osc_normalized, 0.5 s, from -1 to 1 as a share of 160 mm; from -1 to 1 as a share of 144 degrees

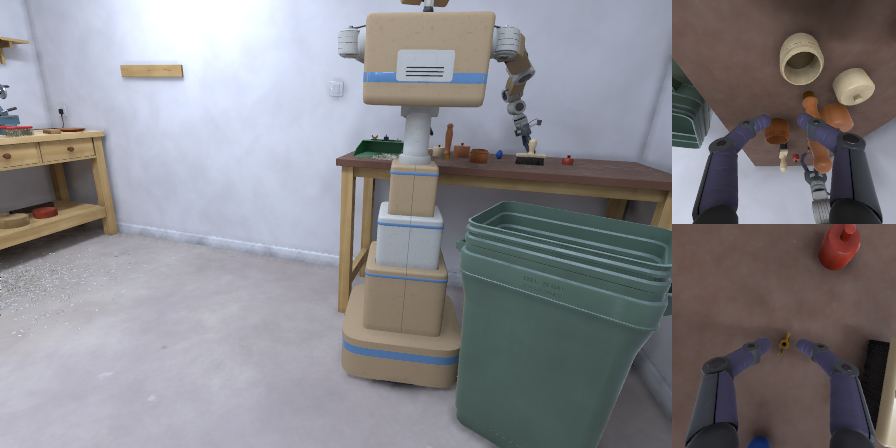R 452 -583 900, -1 -45 -89, -100 0 1, 30, tips 0 -24 146, 0 23 147. L 357 -83 990, -2 -49 -87, 100 -5 0, 31, tips 0 24 146, 0 -24 147. Base. Camera -1507 70 1116, 94 15 -32, 17 -99 2

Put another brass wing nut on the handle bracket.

[0.010, 0.003, -0.140, -0.001, 0.000, -0.011, 0.52, 0.000, 0.000, 0.000, 0.000, 0.000, 0.000, -0.001, 0.001, 0.001, 0.000, 0.000, 0.000, 0.51, 0.000, 0.000, 0.000, 0.000, 0.000, 0.000, 0.000, 0.000, 0.000]
